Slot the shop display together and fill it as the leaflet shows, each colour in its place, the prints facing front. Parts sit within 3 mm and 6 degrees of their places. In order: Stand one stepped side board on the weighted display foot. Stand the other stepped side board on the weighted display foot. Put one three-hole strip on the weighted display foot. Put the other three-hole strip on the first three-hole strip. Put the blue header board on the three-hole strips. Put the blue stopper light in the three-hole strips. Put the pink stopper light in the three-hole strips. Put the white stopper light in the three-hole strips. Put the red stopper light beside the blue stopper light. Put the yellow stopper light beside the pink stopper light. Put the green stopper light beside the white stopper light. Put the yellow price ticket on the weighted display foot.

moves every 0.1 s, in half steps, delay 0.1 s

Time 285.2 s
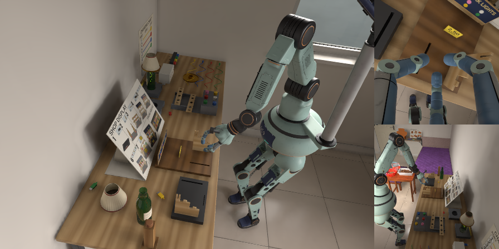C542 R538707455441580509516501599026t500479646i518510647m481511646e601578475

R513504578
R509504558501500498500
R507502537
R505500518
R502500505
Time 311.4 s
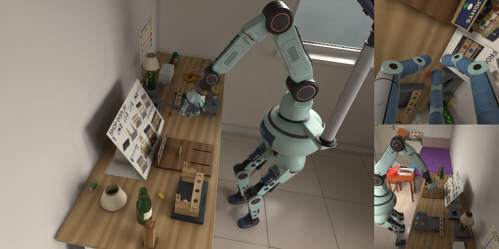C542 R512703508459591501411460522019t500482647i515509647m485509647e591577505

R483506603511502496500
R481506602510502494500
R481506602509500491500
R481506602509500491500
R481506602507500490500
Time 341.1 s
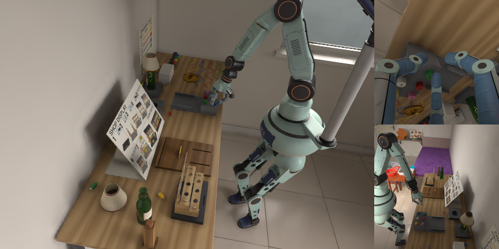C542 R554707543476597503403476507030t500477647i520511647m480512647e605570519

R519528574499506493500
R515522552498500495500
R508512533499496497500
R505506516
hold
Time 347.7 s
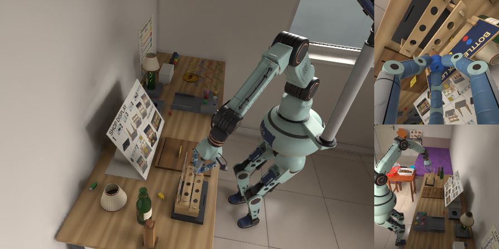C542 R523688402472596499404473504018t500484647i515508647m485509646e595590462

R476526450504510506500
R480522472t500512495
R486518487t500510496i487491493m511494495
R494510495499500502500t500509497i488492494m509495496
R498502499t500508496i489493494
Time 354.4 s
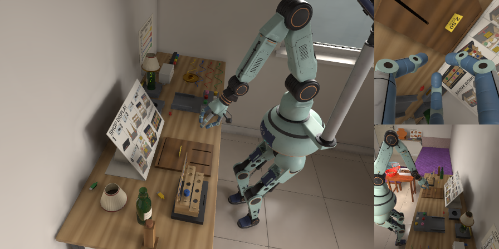C542 R535702488448585490415448502031t500477647i520512647m480512647e604570500

R511508608525506499500
R511508605524506496500
R511508605521508493500
R511508605519508489500
R511508605515508487500
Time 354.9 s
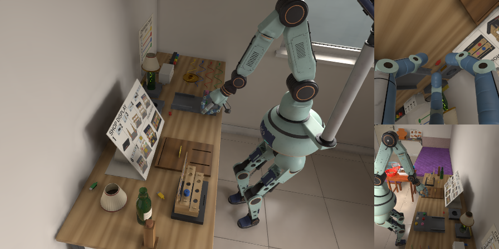C542 R539704517449586510414449496031t500477647i520512647m480512647e603570507

R511508605511510487500
R510508607507512486500
R509510605503512486500
R511510610499512484500
R511510608496512485500
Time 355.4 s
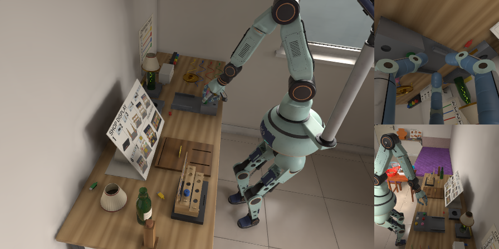C542 R542706547462590521408461500031t500477647i520512647m480512647e601572517

R513510609494512486500
R514514607490510488500
R514518603487510489500
R511522590486506488500
R510524579485504490500
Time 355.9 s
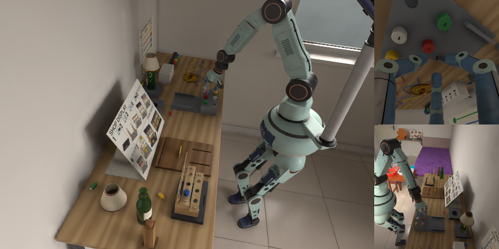C542 R546709575475596516404473512031t500477647i520512647m480512647e598577533

R506518556485500495500
R505512536486496497500
R501506516491496500500
R500502504
hold
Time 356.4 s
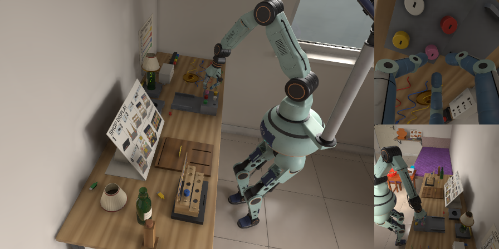C542 R548713589480598503403480515031t500477647i520512647m480512647e596584546

hold
R503514499
R503528499
R502532501
R500530500
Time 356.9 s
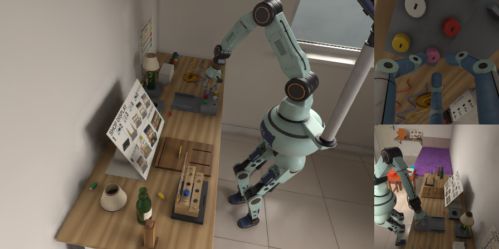C542 R549716589480598503403480514031t500477647i520512647m480512647e595586547

R501522498
R500510500
R500504500
hold
hold
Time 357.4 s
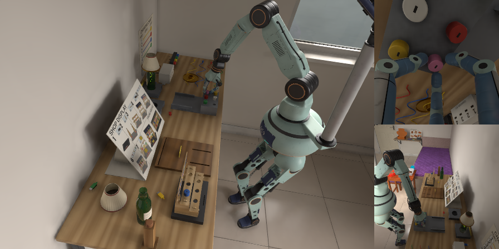C542 R549721589480598503403480514031t500477647i520512647m480512647e593588549

Rt500505500i496497500m505497499
hold
Rt500505500i496497500m505497500
Rt500505500i496498500m504498500
Rt500500499i496498500m499500500
Ri495498500
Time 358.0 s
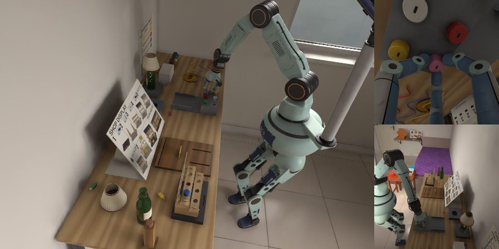C542 R549721589480598503403480514021t500481647i516509647m484509647e593588549

Rt500506497i495497497m506496497
Rt500510497i492496495m512494495
Rt500510497i492495495m513493495
hold
hold
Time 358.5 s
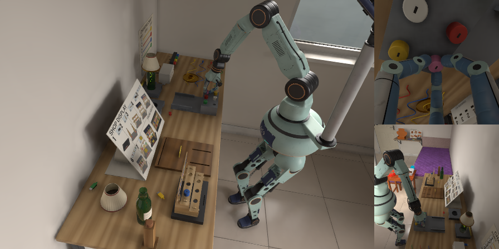C542 R549721589480598503403480514018t500482647i514508646m485509647e593588549

R500488500
R500472500
R500456500
R500448500
R499440502
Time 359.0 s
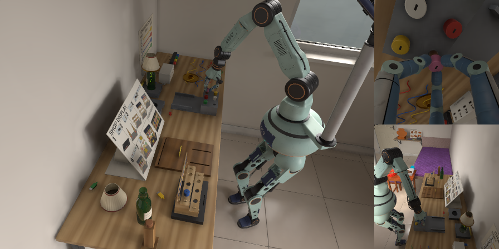C542 R549715589480598503403480514018t500482647i514507646m485509647e595585546

R499436497
R498442477503502499500
R494454453506502501500i491496495m510492494
R491472424506498501500
R490484402508494502500
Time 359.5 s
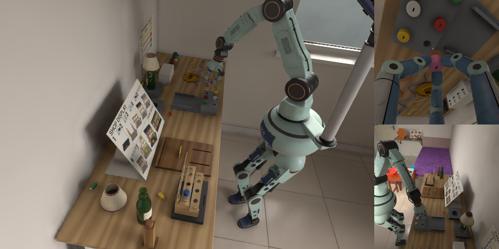C542 R548700584480598506403479515018t500482647i514508646m485509647e602576537

R489490395508492502500
R490490393507492504500
R491492395505492507500
R490492393505492509500t500510496i490496496m511491494
R490490393500492509500i489496495m512491493
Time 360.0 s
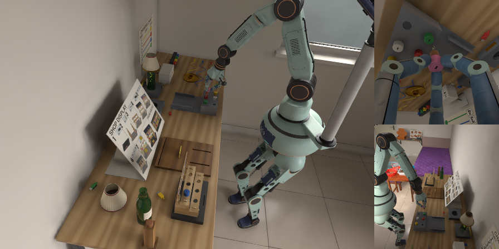C542 R545697556476596512404475507018t500482647i514508646m485509647e607569520

R489490395497492510500t500511495i488495494m513490492
R489490395495494511500t500512495i487494494m514490492
R491492395493494510500
R490490393491494509500i488494494
R489490392488496507500
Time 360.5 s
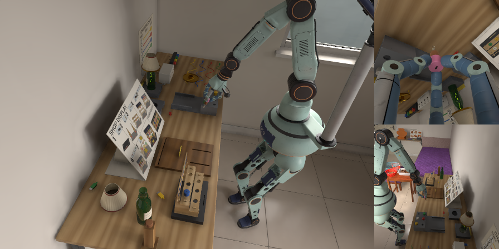C542 R542694527466594509406466501017t500483647i514508646m485509647e613565510

R488490394487496505500
R487490391485496504500
R489490392487498500500
R489492392487500498500
R487492391487500496500
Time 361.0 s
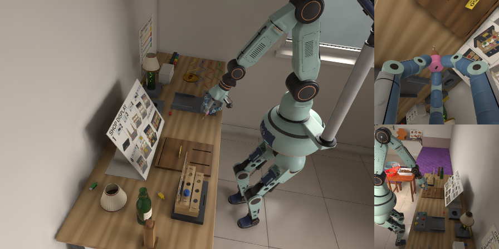C542 R539692498462592497408462502017t500483647i514508646m485509647e615565503

R489492392487500494500
R488490394490500493500
R487490391493500492500
R488492394495500491500
R488492394497500492500
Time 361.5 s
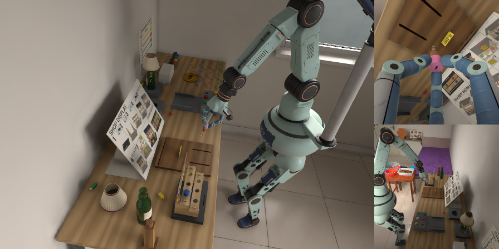C542 R535689468467594489406467506017t500483647i514508646m485509647e611567496

R488492394501500494500
R488492394504502493500
R482494395504504495500
R479498394506504496500
R475502396507506499500
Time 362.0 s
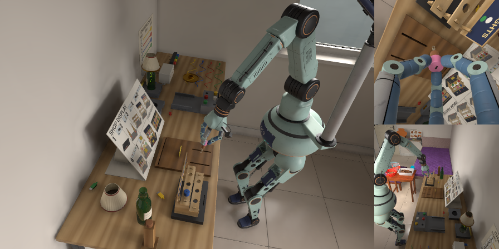C542 R532687438473596492404473507017t500483647i514508646m485509647e604573483

R472504399508508502500
R469506400507508504500
R466510405506510505500
R469518427505510507500
R474526449504508506500
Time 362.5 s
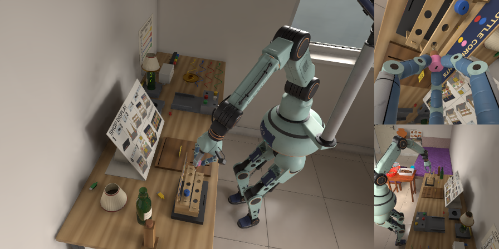C542 R524688411472596502405472513017t500483647i514508646m485509647e595588464

R481524471
R487520485499502502500
hold
R498502499
hold
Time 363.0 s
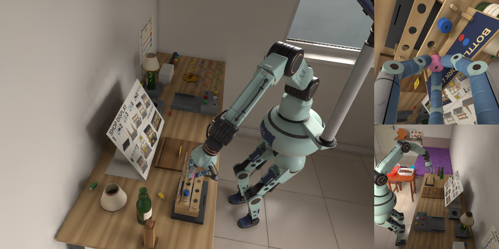C542 R519693403470595505406469516017t500483647i514508646m485509647e592597457

hold
R500502500501500498500
R500506500502500496500
R500510500503500495500
R497512501
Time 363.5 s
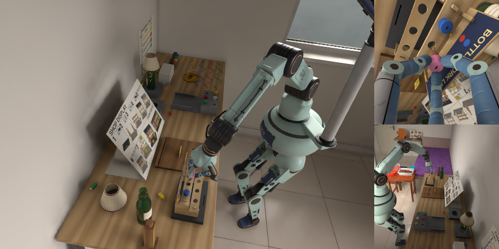C542 R519695403472596506406471516017t500483647i514508646m485509647e591598456

R497512501
R498512499
R498510499
R497510501
R499512502
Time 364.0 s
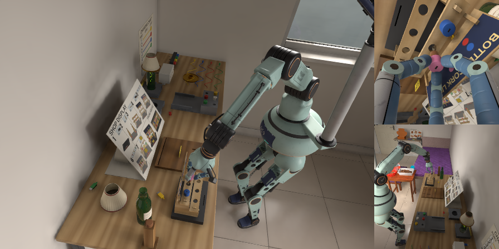C542 R518698403472596506405472516017t500483647i514508646m485509647e590600456

R500512500
R498512499
R497510501
R497510501
R498512499t499512494i489495494m514489491
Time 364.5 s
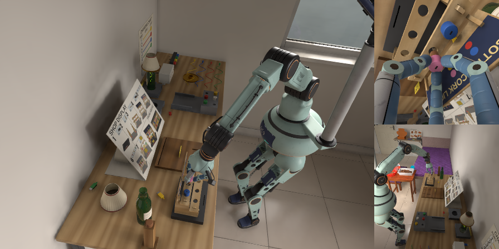C542 R518701403472596506405472516017t500483647i514508646m485509647e589601455

R498512499
R499512502
R499510502
R498510499
R498510499
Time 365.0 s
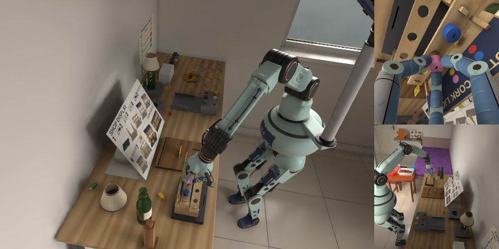C542 R517704403472596506405472516017t500483647i514508646m485509647e588603455

R498512499
R499512502
R499512502
R497510501
R498506499
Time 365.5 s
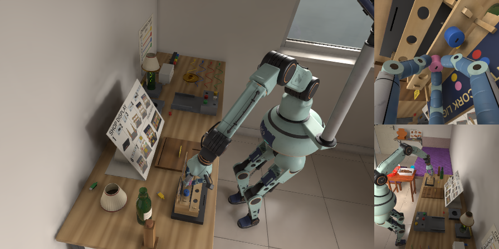C542 R517707403472596506405472516017t500483647i514508646m485509647e587605454

R500504500
hold
hold
Rt499506498i495497498m507494497
Rt500499500i500499500m501500500
Rt500498500i502501500m498501500
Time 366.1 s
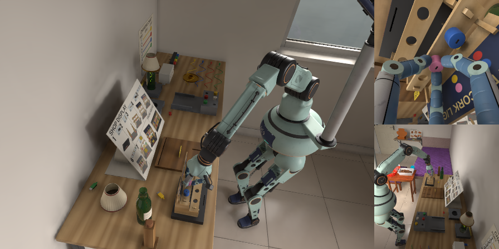C542 R517707403472596506405472516018t500483647i514508646m484509647e587605454

Rt500496500i503502500m497502500
Rt500494500i506503500m495502500
Rt500494500i506503500m495502499
Rt500497500i504502500m497501499
Rm499501500
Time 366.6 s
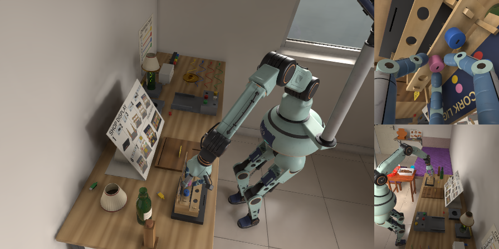C542 R517708403472596506405472516030t500477647i519511646m480512647e587605454

hold
hold
R501486498
R504470500
R517456506
R530452517
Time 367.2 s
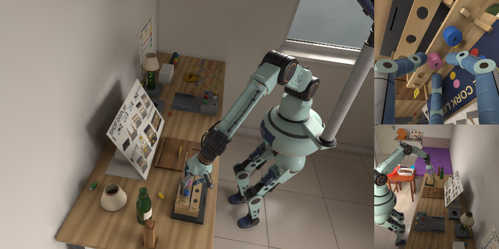C542 R517704403472596506405472516033t500476647i521512646m479513647e588604454

R541462540498496495500
R545478567496492489500t500502500i499500500m502499500
R536492589495492488500t500501500m501499500
R526504602495492488500
R520508605494494490500
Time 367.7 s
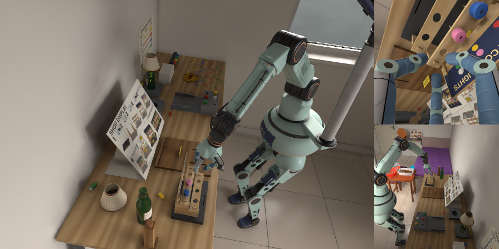C542 R527697417477597502403477512031t500477647i521512646m480512647e594588466

R520506605492496494500
R520506604491498496500
R520508604491498496500
R521508606492498498500
R520508604495498502500
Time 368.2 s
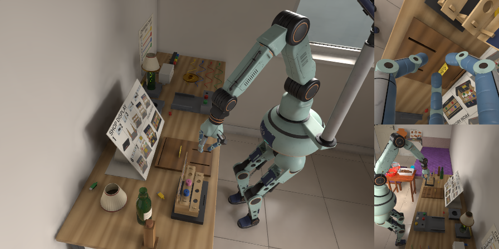C542 R533699446482598493402483510031t500477647i520512646m480512647e598577483

R521508606496500505500
R521508606497500505500
R522508604499500506500
R521508602504500506500
R521508602506500505500
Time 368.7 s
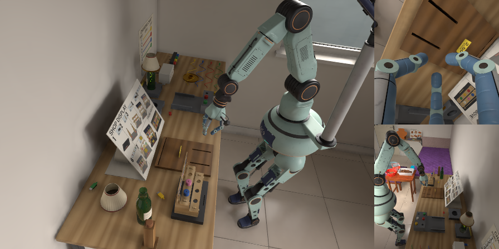C542 R539701475478597488403479510031t500477647i520512646m480512647e603571496

R522510604508500506500
R522510604511502505500
R520510604512502503500
R520510605513502502500
R520510605512504499500
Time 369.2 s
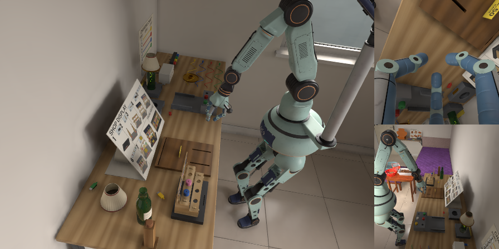C542 R545703503473596495404473509031t500477647i520512646m480512647e606568505

R521512606513504497500
R522512604511506496500
R522512604509508495500
R521512606507508495500
R521512606504510495500
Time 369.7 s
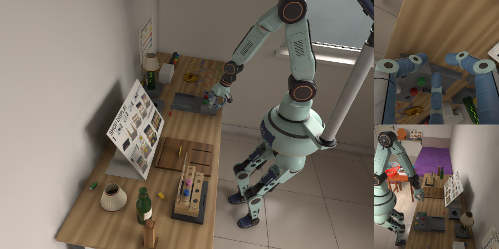C542 R551705532475597505404474512031t500477647i520512646m480512647e606569514

R520512604503512495500
R519516601502510496500
R519520596500510496500
R518522587497510496500
R517524575495506496500
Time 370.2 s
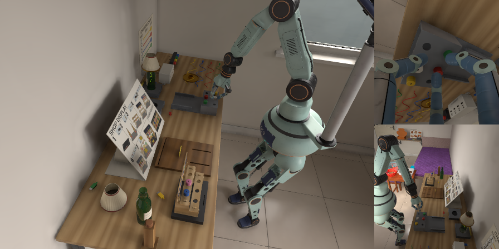C542 R557709560479597508405478521031t500477647i520512646m480512647e603572527

R512522557495502497500
R507514535496498500500
R504506515
hold
hold
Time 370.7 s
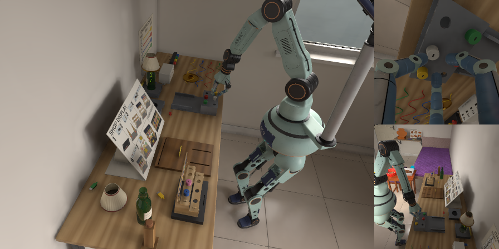C542 R560713573481598504405480523031t500477647i520512646m480512647e601577537

R501514498500498500500
R501528498
R500534500
R500530500
R500520500
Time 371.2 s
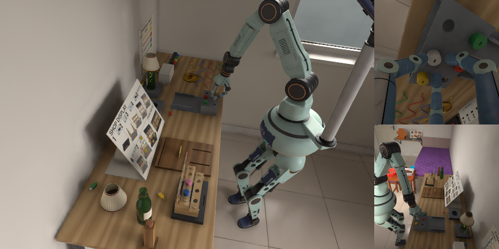C542 R560718573481598504404481522031t500477647i520512646m480512647e598580540

R500510500
R500504500
hold
hold
Rt500505500i496497500m505497500
hold
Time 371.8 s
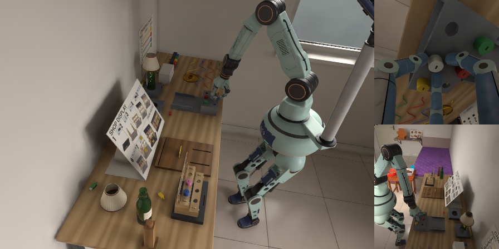C542 R560721573481598504404480522031t500477647i520512646m480512647e596582541

Rt500505500m505497500
Rt500505500i496498500m505497500
Rt500500499i496498500m501499499
Rt500500499i496498500
Rt500506498i496497498m507496497
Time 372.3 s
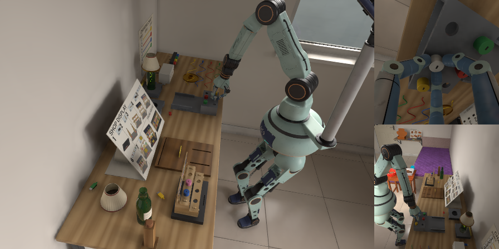C542 R560721573481598504405480522020t500482647i516509647m484509648e596582541

Rt500510496i492495495m512494494
Ri492495495m513494495
Rt500509496i491495495m511494495
hold
Rm510493495
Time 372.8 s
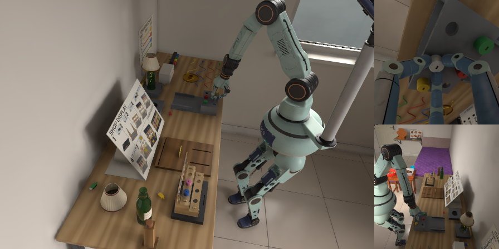C542 R560721573481598504405480522018t500483646i515508646m485509647e596582541

hold
R500498500
R500488500
R500474500
R500458500
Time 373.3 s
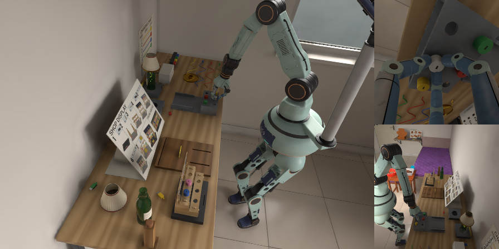C542 R560720573481598504404480522018t500483646i515508646m485509647e597581541

R500446500
R500440500
R499440497i490495495m511492494
R494444479504500502500
R491454455506498501500
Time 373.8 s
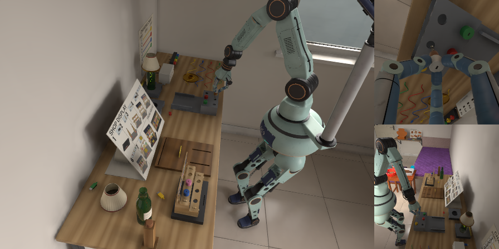C542 R560705573481598504405480522018t500483646i515508646m485509647e605573533

R487470427508494502500
R481484406507490504500
R481490397506488505500
R481490397504488506500
R481490397500488509500t500510496i489494494m512492493
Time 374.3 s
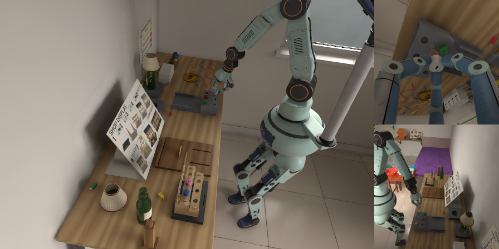C542 R556698552477597510404476515018t500483646i515508646m485508647e612566518

R481490397499490511500t500511495i488493493m514491492
R481490397497492510500t500512495i487493493
R480490395493492510500
R479490394489494508500
R480490396488496505500
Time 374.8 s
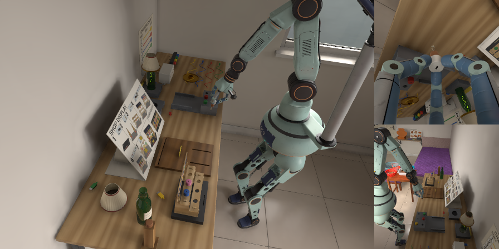C542 R550695524468594507406467506018t500483647i514508646m485508647e617564509

R479490394487496505500
R477488393486498502500
R477488393485500499500
R478490391486502497500
R480490392487502496500
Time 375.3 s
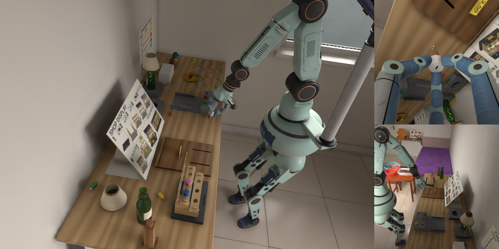C542 R545693496465593496407465508018t500483647i514508646m485508647e617564503

R479490394489502495500
R477490393493502492500
R478492396495502491500
R479492394499502493500
R479492394501504494500
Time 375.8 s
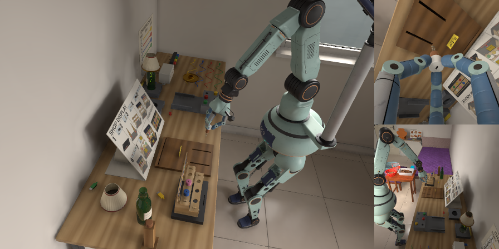C542 R539690466470595490405471513018t500483647i514508646m485508647e612567495

R479490394504504495500t500510496i490494495m512492494
R478492396506504496500t500509496i491495495m511492494
R475494396507506499500t500508497i492495496m510493495
R470498398508508502500
R465506403509510504500t500509496i491495495m511492494
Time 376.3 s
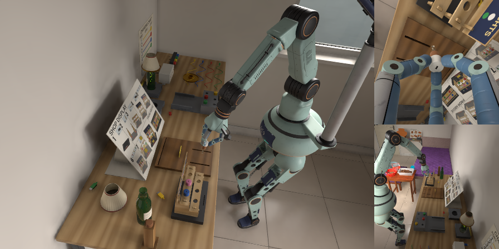C542 R533687438474596496405475516018t500483647i514508646m485508647e604574481

R464512411508510506500i491496496m510493495
R465520431506510505500t500510495i490495495m512492494
R470528452505510504500t500511495i489494494m513491493
R478526472t500512495i488493494m515491492
R487518485t500510496i490494495m513492494
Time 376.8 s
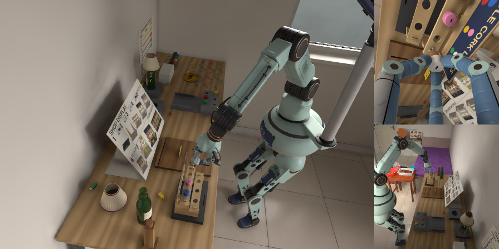C542 R523692417471595506407470524018t500483647i514508646m485508647e595588465

R494508495t500508496i492495496m511493494
hold
hold
Rm510493495
R500502500
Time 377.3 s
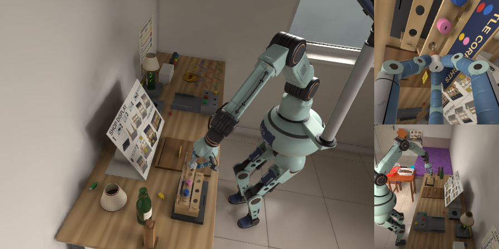C542 R521694415470595506408470524018t500483647i515508646m485508647e593591463

R499504502501500498500
R496508503502500496500
R496510500502500496500
R496510500
R497510501
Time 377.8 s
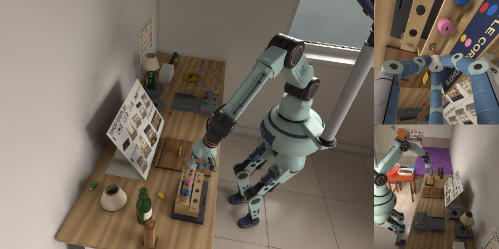C542 R521696415472596507407471524018t500483647i515508646m485508647e592592462

R499512502
R499512502
R497512501
R497510501
R498510499
